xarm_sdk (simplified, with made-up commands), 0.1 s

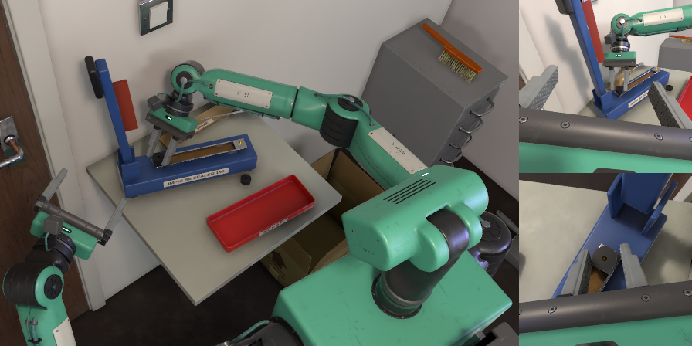R 686 104 93, -27 51 -81, 88 47 0, 36. L 528 316 293, 67 -74 -7, -72 -62 -30, 110. Base. Camera -94 466 1216, 45 -40 -80, -53 -84 12
right.set_servo_cartesian([685.8, 103.9, 93.2, 179.8, -35.7, 118.4])
right.set_gripper_position(275)
left.set_servo_cartesian([527.7, 315.6, 292.5, -103.0, -71.8, -125.8])
left.set_gripper_position(850)
base.move(0.0, 0.0, 0.0)

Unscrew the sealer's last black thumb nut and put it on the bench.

right.set_servo_cartesian([685.4, 103.2, 93.1, 179.8, -35.7, 101.0])
left.set_servo_cartesian([527.3, 314.2, 293.0, -103.1, -71.7, -125.6])
